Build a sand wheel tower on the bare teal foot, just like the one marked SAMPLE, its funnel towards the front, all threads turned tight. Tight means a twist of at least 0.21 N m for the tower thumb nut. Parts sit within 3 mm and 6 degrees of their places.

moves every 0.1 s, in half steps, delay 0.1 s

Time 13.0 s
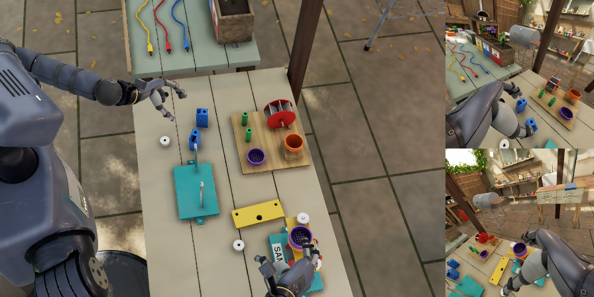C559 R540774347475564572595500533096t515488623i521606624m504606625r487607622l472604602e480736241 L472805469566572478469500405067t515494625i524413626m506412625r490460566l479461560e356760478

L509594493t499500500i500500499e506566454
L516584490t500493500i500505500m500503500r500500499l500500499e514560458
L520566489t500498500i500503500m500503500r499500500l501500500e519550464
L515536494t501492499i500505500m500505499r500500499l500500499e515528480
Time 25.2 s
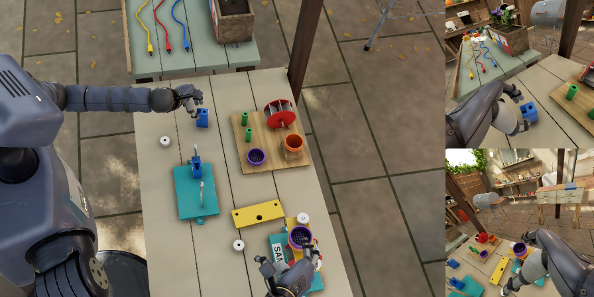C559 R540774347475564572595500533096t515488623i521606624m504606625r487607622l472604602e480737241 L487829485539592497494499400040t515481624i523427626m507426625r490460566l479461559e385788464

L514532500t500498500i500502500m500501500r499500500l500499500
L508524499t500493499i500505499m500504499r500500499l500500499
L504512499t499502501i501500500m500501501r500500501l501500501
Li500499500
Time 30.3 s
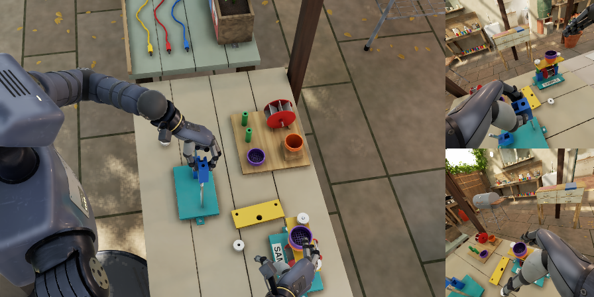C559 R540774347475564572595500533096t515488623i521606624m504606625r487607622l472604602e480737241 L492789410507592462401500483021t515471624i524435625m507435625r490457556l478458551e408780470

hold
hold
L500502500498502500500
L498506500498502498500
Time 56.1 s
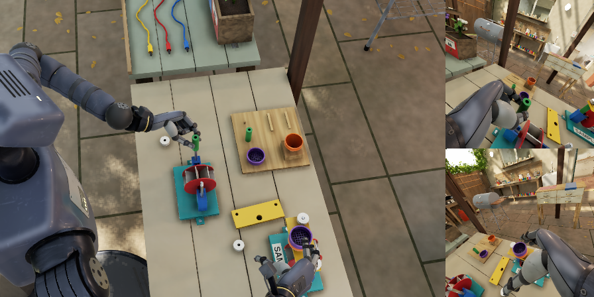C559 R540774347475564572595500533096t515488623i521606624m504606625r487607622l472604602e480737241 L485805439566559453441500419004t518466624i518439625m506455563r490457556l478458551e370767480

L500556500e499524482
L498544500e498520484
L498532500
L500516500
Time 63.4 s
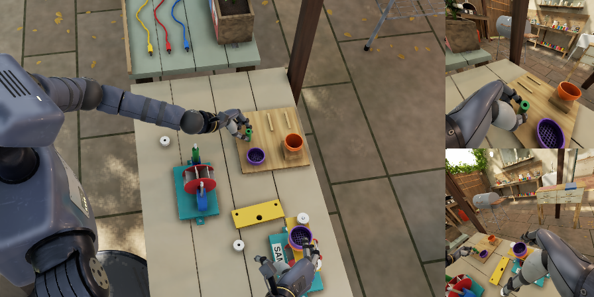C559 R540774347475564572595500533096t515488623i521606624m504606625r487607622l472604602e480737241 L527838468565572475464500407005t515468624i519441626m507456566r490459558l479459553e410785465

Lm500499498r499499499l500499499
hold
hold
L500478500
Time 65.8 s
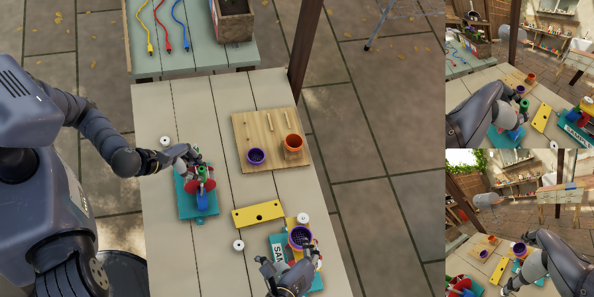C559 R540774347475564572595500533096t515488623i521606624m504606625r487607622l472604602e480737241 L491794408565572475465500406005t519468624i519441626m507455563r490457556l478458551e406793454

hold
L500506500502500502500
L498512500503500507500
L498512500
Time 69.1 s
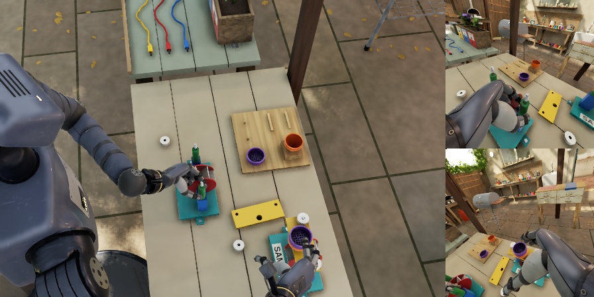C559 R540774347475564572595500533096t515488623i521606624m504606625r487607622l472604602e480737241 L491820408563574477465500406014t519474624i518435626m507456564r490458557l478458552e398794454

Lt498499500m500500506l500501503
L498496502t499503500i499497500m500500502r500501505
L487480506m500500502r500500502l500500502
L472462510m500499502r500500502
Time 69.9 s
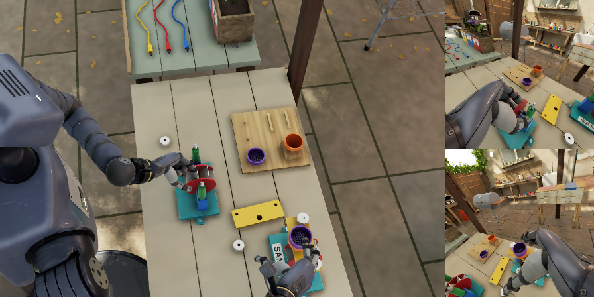C559 R540774347475564572595500533096t515488623i521606624m504606625r487607622l472604602e480737241 L484807411563574477465500406019t515477624i515430626m507456574r490460566l478460558e395792458

hold
hold
Ll500501501
hold
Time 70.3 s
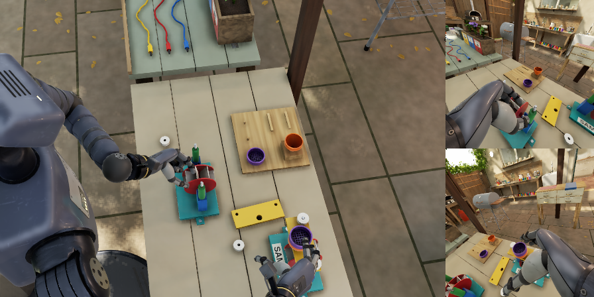C559 R540774347475564572595500533096t515488623i521606624m504606625r487607622l472604602e480737241 L483805411563574477465500406019t515477624i515430626m507456574r490460566l479460559e395792459

hold
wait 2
Lt500501500i500498500m500500501
Lt500508501i501489501m499499510
Lt499521502i502478501m498489533
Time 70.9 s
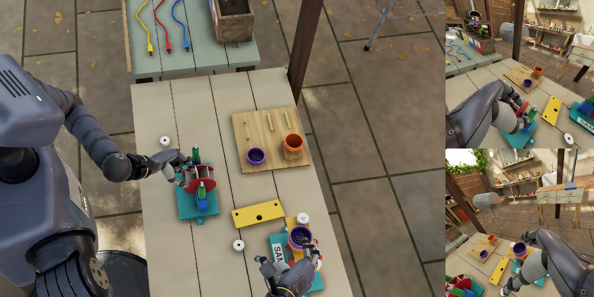C559 R540774347475564572595500533096t515488623i521606624m504606625r487607622l472604602e480737241 L483805411563574477465500406020t515477624i515428626m507456575r490460566l478461560e395792459

Lt500529500i505472499m497457547
Lt500527497i507477497m498443538
Li506486497m502452516
Lm503474502
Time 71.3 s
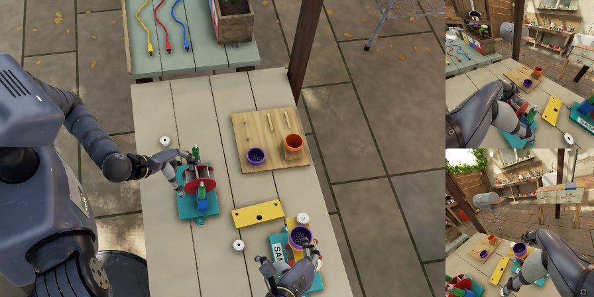C559 R540774347475564572595500533096t515488623i521606624m504606625r487607622l472604602e480737241 L483805411563574477465500406089t515508624i521398625m504410626r490460566l479461560e395792459

hold
hold
L505494497501514504500t500492502i500513502m500510500
L511486493503530507500t500488502i500515502m500512500
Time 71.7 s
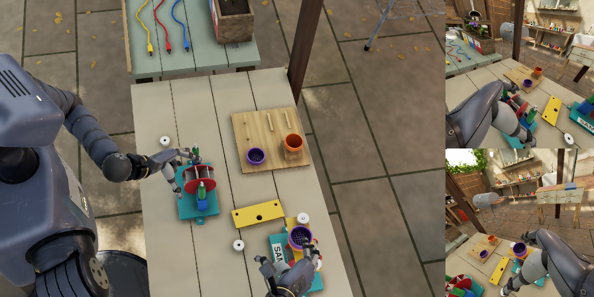C559 R540774347475564572595500533096t515488623i521606624m504606625r487607622l472604602e480737241 L483805411562575476464500407096t515512623i523395624m506394625r490460566l478461560e395792459

L517484494505536509500t500487501i500507501m500511500
L521488493505536509500t500496500i500503500
L525490492505534509500t500498500m500503500
L527492492507534507500i500499500m500501500e531466535
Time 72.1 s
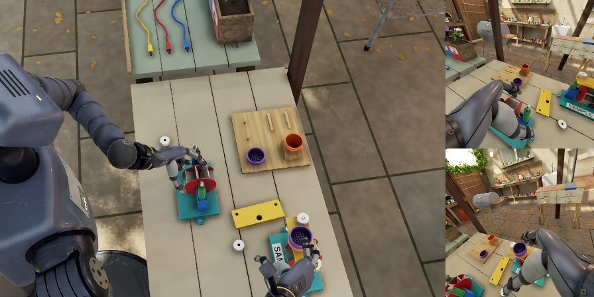C559 R540774347475564572595500533096t515488623i521606624m504606625r487607622l472604602e480737241 L486803409549579464441500419078t515500625i523407626m506407626r490460566l479461560e398787466

L532492490507536507500t500492500i500501500m500504499r500500499l500499499
L534494491507536507500t500500499i500499500m500501500r500499500l501500500
L538496491507534507500t500493500i500504500m500504500r500500499l501500499
L538496491507534505500t500502499i500501499m500499500r500500501l500500501
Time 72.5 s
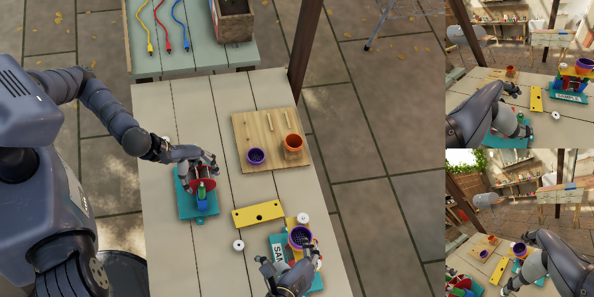C559 R540774347475564572595500533096t515488623i521606624m504606625r487607622l472604602e480737241 L493802406534584458422500438073t515497624i523407626m506409625r490460566l479461559e406780472

L540498490509536505500t500501500
L542500490509536505500
L542502490510534503500
L542504490510534503500t500501500
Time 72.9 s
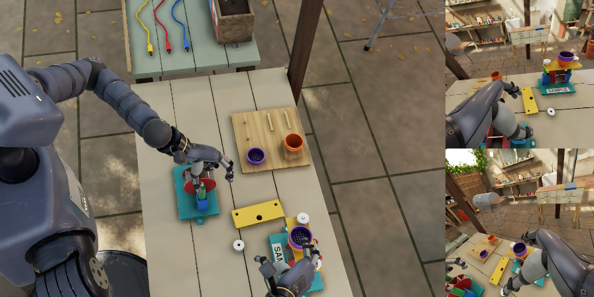C559 R540774347475564572595500533096t515488623i521606624m504606625r487607622l472604602e480737241 L501802404519588456408500460074t515497624i523408625m506409625r490460566l478461560e414774475

L542506490510534503500e546468506
L542506490510536501500
L540508491510536501500
L540510491510534501500
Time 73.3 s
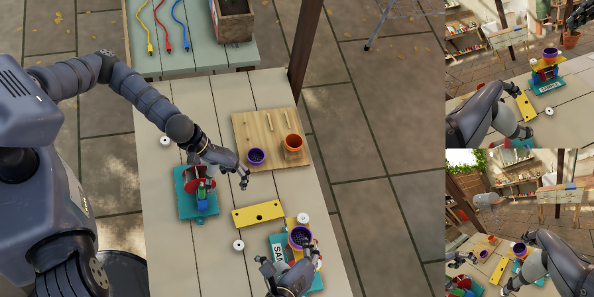C559 R540774347475564572595500533096t515488623i521606624m504606625r487607622l472604602e480737241 L510803402506591460401500486074t515498624i523408625m506409625r490460566l478461560e424767475

L538512491510534499500
L538514491510534499500
L535516493510534499500
L533516493508534497500
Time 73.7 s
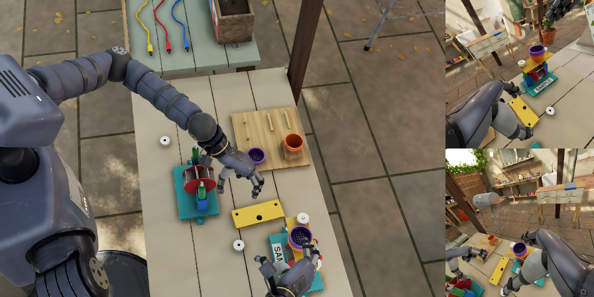C559 R540774347475564572595500533096t515488623i521606624m504606625r487607622l472604602e480737241 L518806400496594466401500512074t515498624i523408625m506409625r490460566l478461560e434762473

L529516492509536495500
L527518494511536495500
L527520496511534495500
L525522495509534495500
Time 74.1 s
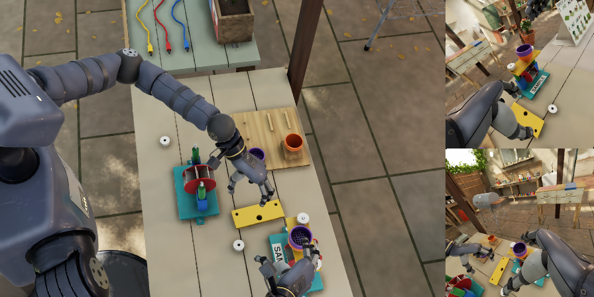C559 R540774347475564572595500533096t515488623i521606624m504606625r487607622l472604602e480737241 L524810399490596475407500537074t515498624i523408625m506409625r490460566l478461560e442759469

L521524495509536495500
L517526496509536493500
L514526498509534493500e522498475
L512528500509534493500
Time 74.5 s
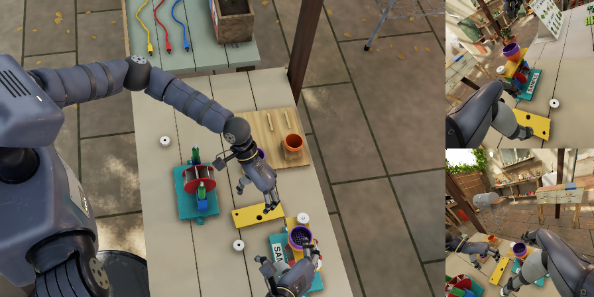C559 R540774347475564572595500533096t515488623i521606624m504606625r487607622l472604602e480737241 L529816398489598484420501560074t515498624i523408625m506409625r490460566l478461560e448759463

L510528501507536491500
L506532501507536491500
L504532503507534491500
L499532504507534491500
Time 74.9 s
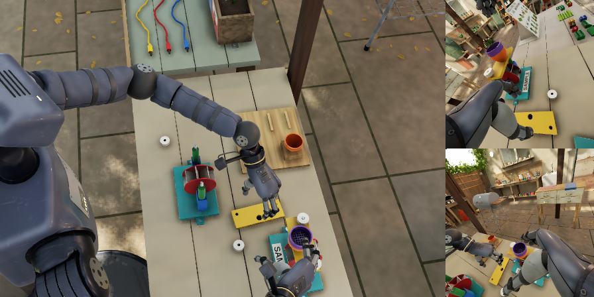C559 R540774347475564572595500533096t515488623i521606624m504606625r487607622l472604602e480737241 L531822399491599492439501579074t515498624i523408625m506409625r490460566l478461560e452760457

L497534506505536491500
L495536507505536491500
L491538509505534491500
L491536509503532490500
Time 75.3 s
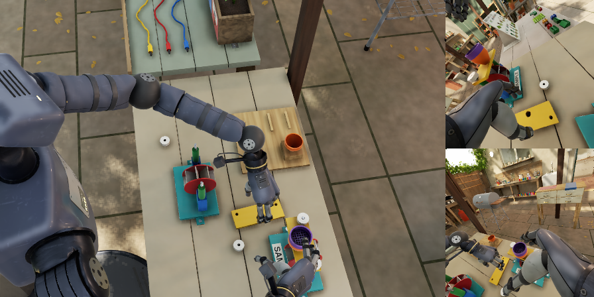C559 R540774347475564572595500533096t515488623i521606624m504606625r487607622l472604602e480737241 L530830400497600498461500592074t515498624i523408625m506409625r490460566l478461560e453763452

L493522505501520494500
L498506502500508498500
hold
hold
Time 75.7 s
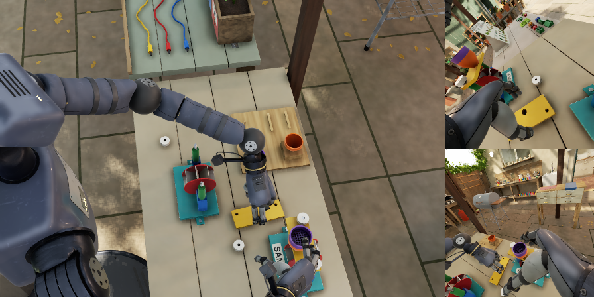C559 R540774347475564572595500533096t515488623i521606624m504606625r487607622l472604602e480737241 L529834401500600499473501596074t515498624i523408625m506409625r490460566l478461560e454765449

L500520502
L498542502502500500500t500496500i500504500m500504500
L498548500t500495500m500503500r500500499l501500499
L500542500t500497500m500503500
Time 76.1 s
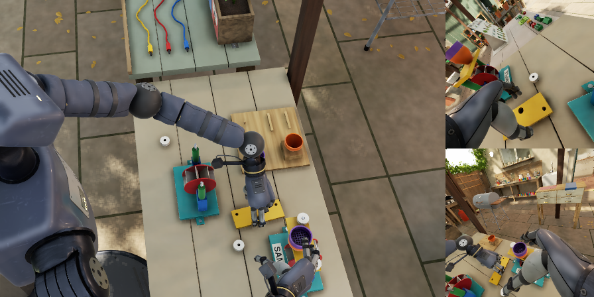C559 R540774347475564572595500533096t515488623i521606624m504606625r487607622l472604602e480737241 L529839401500600500474500596071t515496624i523410625m506411625r490460566l478461560e454767447

L500534500t500494500i500504500m500503500
L500526500t500499500i500501500m500501500
Lt500501500
L498504500r500500501
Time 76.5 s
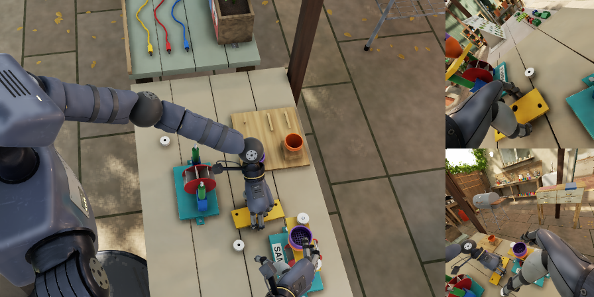C559 R540774347475564572595500533096t515488623i521606624m504606625r487607622l472604602e480737241 L529846401500600500473500596063t515492624i523414625m506413625r490460566l479461559e455769441

hold
Lt500496500i500505500m500504500
Lt500495500i500506500m500505500
Lt500495500i500506500m500505500
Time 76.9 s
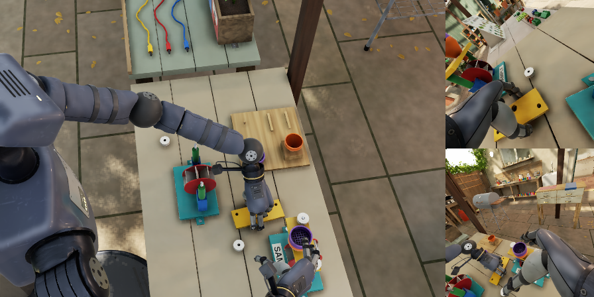C559 R540774347475564572595500533096t515488623i521606624m504606625r487607622l472604602e480737241 L529846401500600500473500596062t515492624i523416625m506415625r490460566l479461559e454769441

Lt500495500i500506500m500505500
Lt500501500i500500501m500505500
Lt501500500i500500501m500500501
Lt501492500i500503500m500502500r500500499
Lt501483499i500508499m500506499r500500497l500500498
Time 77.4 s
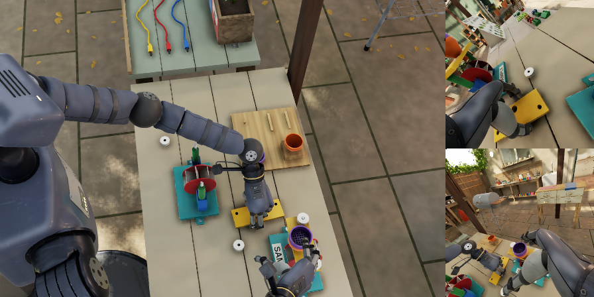C559 R540774347475564572595500533096t515488623i521606624m504606625r487607622l472604602e480737241 L529846401500600500473500596057t515491624i523419626m506419626r490460566l479461559e454769441

Lt501478497i499511498m500509497
Lr500500497l501500497
L500500500t501479497i499512499m500511498r500500497
Lr500500497l501499498
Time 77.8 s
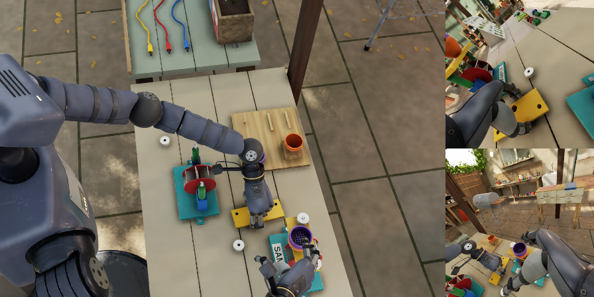C559 R540774347475564572595500533096t515488623i521606624m504606625r487607622l472604602e480737241 L529846401500600500473500596053t515488624i523420625m506420625r490460563l479461556e454769441

Lr500500497l500500498
L500496500
L500480500500504500500r500500497l500500498
L500462502500510500500e505480521
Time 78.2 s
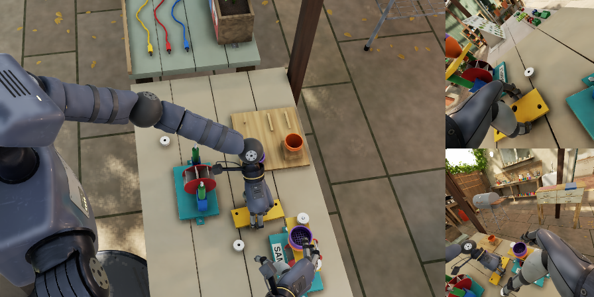C559 R540774347475564572595500533096t515488623i521606624m504606625r487607622l472604602e480737241 L529846401500600500474500596053t515488625i524420626m507420625r490460560l479461554e454769441

L498454502500520500500e512474516
L493452503500530500500r500499498l500499498e515472506
L492446503500536500500
L489442505500538500500
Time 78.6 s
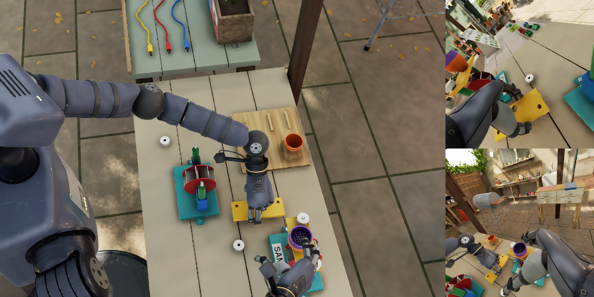C559 R540774347475564572595500533096t515488623i521606624m504606625r487607622l472604602e480737241 L528836402500600500491500600053t515488625i524420626m507420625r491460557l479460552e456765444

L485436506500538500500r499498499l500499499
L480430509500538502500
L478424513500538502500
L476422513500536500500
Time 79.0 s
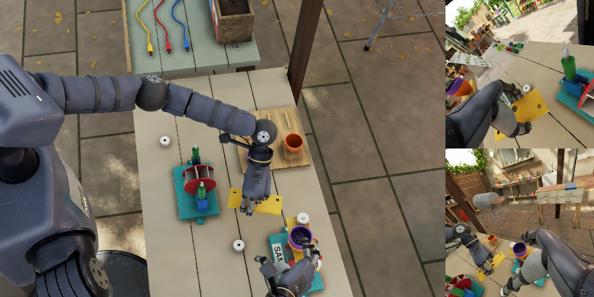C559 R540774347475564572595500533096t515488623i521606624m504606625r487607622l472604602e480737241 L525821403500600500519500598053t515488625i524420626m507420625r490458556l478458551e459758447

L472418514500536500500
L469412516500538502500e502456527
L467408520500538502500e504452527
L463408521500538502500e498456528
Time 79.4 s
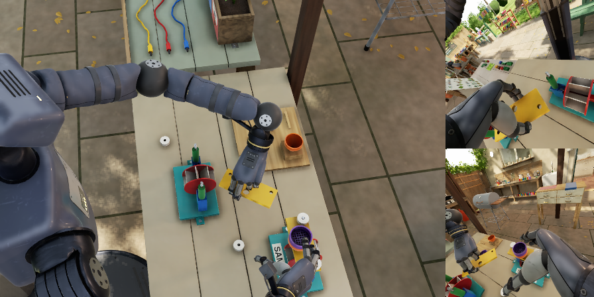C559 R540774347475564572595500533096t515488623i521606624m504606625r487607622l472604602e480737241 L518803407501600500546500589053t515488625i524420626m507420625r490458556l478458551e460750452

L458406522500536502500e498458528
L456404524500536502500e496456528
L454406526500538500500e494450529
L452410527500538500500e491426535
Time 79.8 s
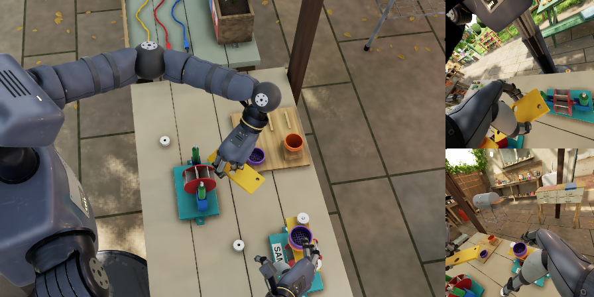C559 R540774347475564572594500533096t515488623i521606624m504606625r487607622l472604602e480737241 L509783412500600500569500573053t515488625i524420626m507420625r490458556l478458551e459741459

L449418529502536502500e485414536
L447426531502536502500e483410534
Re500504500 L445446533500538502500e477422531
L443468534500536502500e471438530
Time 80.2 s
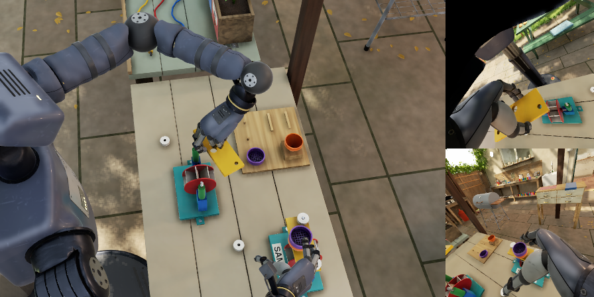C559 R540775347475564572595500533096t515488623i521606624m504606625r487607622l472604602e480736241 L498766418501600501586499551053t515488625i524420626m507420625r490458556l478458551e456724466

L445508533500534502500e472454526
L451550529500532502500e477488523
L464582523500526502500e488530516
L480598515500520502500e495548509
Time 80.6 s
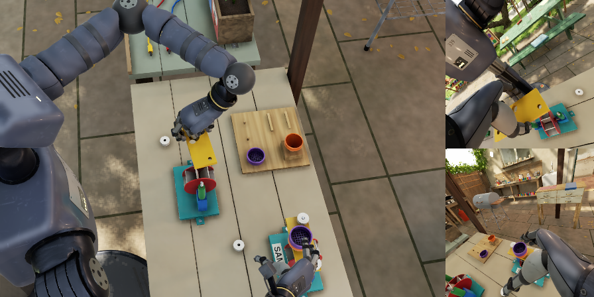C559 R540774347475564572594500533096t515488623i521606624m504606625r487607622l472604602e479737241 L487771425500600500596500527053t515488625i524420626m507420625r490458556l478458551e450715472

L489604508500514500500e502546500
L493598503500510500500
L498584502500506500500
L500570502500504500500
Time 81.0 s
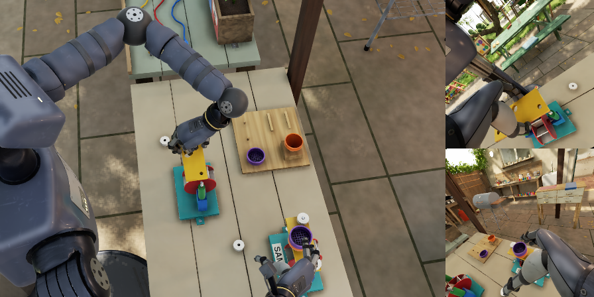C559 R540774347475564572595500533096t515488623i521606624m504606625r487607622l472604602e480737241 L485792426500600500598500518053t515488625i524420626m507420625r490458556l478458551e450725473

L498542502
hold
hold
hold
hold
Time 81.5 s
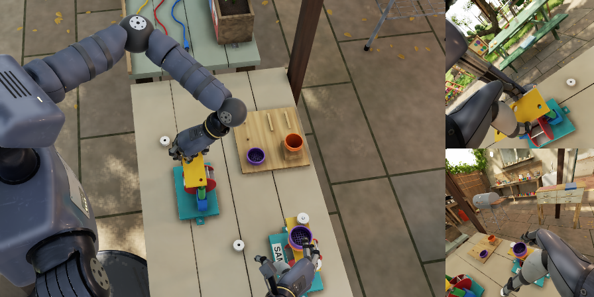C559 R540774347475564572595500533096t515488623i521606624m504606625r487607622l472604602e480737241 L485800427500600500599500516053t515488625i524420626m507420625r490458556l478458551e451731472

L500500500
L502504500500498500500
L502506500
L500508500
L500508500
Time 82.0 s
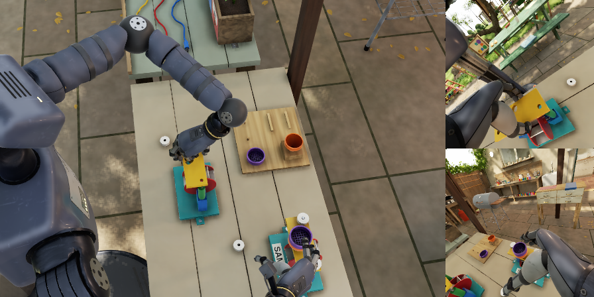C559 R540774347475564572595500533096t515488623i521606624m504606625r487607622l472604602e480737241 L485800427500600500598500517053t515488625i524420626m507420625r490458556l478458551e451731472

L500508500
L500508500
L500506500
L500504500
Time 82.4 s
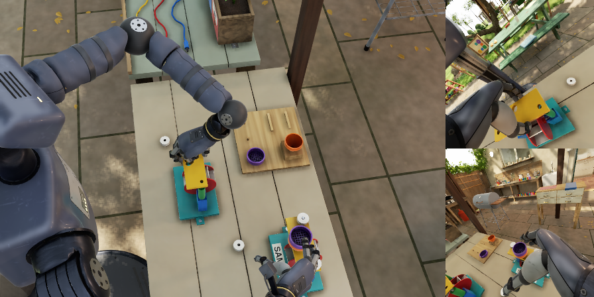C559 R540774347475564572595500533096t515488623i521606624m504606625r487607622l472604602e480737241 L485802427499600500598500517053t515488625i524420626m507420625r490458556l478458551e451733471

hold
hold
hold
L500512500e500498498
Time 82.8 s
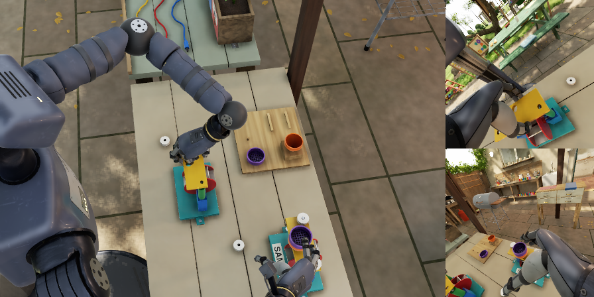C559 R540774347475564572595500533096t515488623i521606624m504606625r487607622l472604602e480737241 L485803427500600500598500517053t515488625i524420626m507420625r490458556l478458551e451733471

L500526500
L498528500
L498522500
L500512500
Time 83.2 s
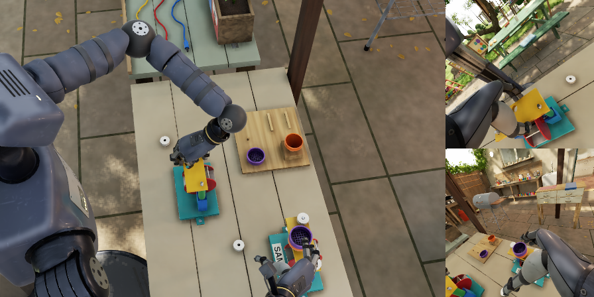C559 R540774347475564572595500533096t515488623i521606624m504606625r487607622l472604602e479737241 L485807427499600500598500517053t515488625i524420626m507420626r490458556l478458551e452734470

hold
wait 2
Lt501489499i500505500m499505499
Lt499500500i500501500m500501500
Lt500502500i500499500m500499500
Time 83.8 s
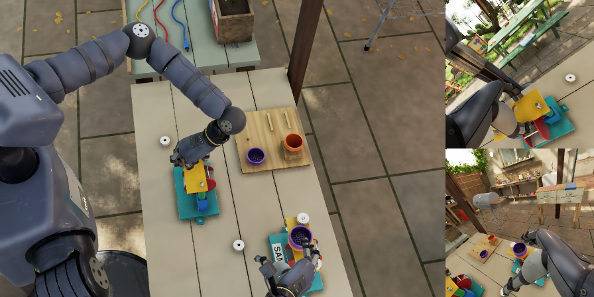C559 R540774347475564572595500533096t515488623i521606624m504606625r487607622l472604602e479737241 L485809427500600500598500517054t515488625i524420626m506420626r490458556l478458551e452735470

Lt500502500i500497500m500497500
Lt500503500i500496500m500496500
Lt500503500i500496500m500496500
Lt500502500i500497500m500497500r500501502l500501502
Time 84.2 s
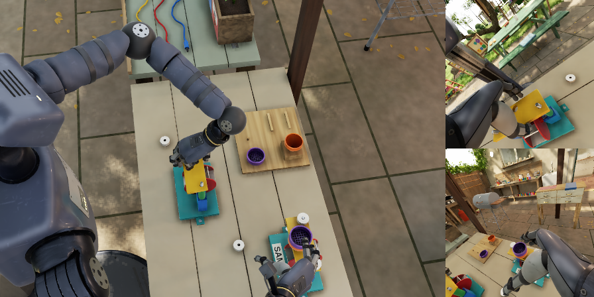C559 R540774347475564572595500533096t515488623i521606624m504606625r487607622l472604602e479737241 L485809427500600500598500517061t515492625i524416626m507416626r490458556l478458551e452735470

Lr500501504l500501503
L500490502t500503500i500496500m500496500l501502506
L500474500r500501506l500500504
L500454500l500500502
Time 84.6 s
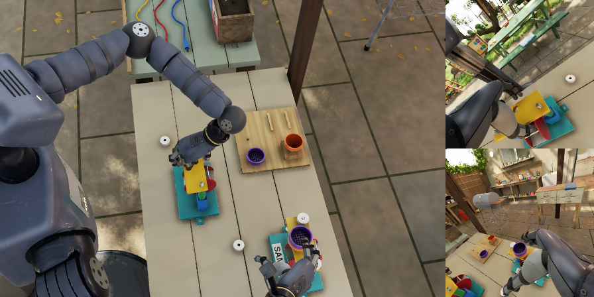C559 R540774347475564572595500533096t515488623i521606624m504606625r487607622l472604602e479737241 L485807427500600500598500517067t515494625i524413626m507413626r490459560l478460555e451735470

L500438500r500501505l500500502
L500446500r500500502e497468508
L498472500r500500502
Ll501500501
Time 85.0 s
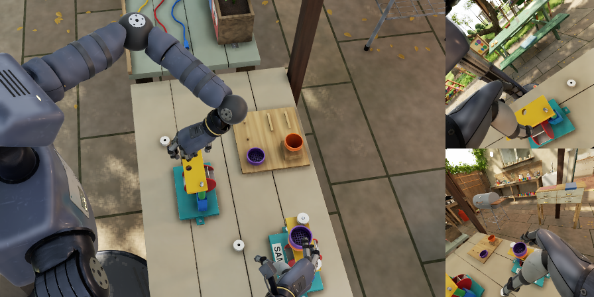C559 R540774347475564572595500533096t515488623i521606624m504606625r487607622l472604602e479737241 L485796427500600500598500517070t515496625i524411626m507411626r490460565l478460558e451729472

Ll501500501
hold
L492494515500494500500t500493500i500506500m500508500l500501501
L476482541500484500500t500489500i500510500m500512500
